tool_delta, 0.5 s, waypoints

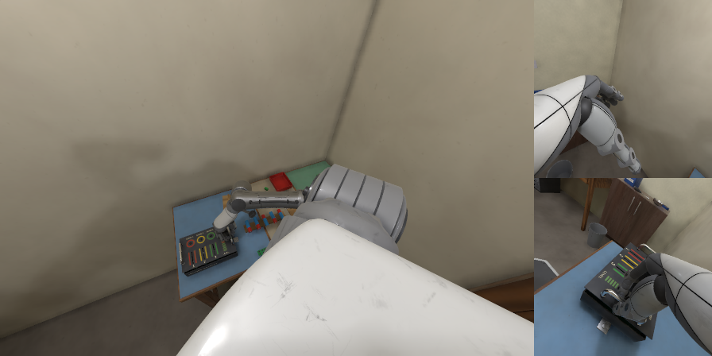R -167 748 338, 6 99 -9, -84 1 -54, 0, tips 16 37 135, 23 48 126, 6 47 123, -12 48 122. L -416 66 -308, -13 67 73, 99 11 7, 104, tips 9 10 133, 25 -112 135, 7 -113 135, -11 -113 131. Base. Head -58 47. Camera 823, 0 74 68, 100 0 0

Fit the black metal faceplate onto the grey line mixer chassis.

R500499506499500500500t501506499i498493495m499492493r500500500 L500500500500500500500 B500500500
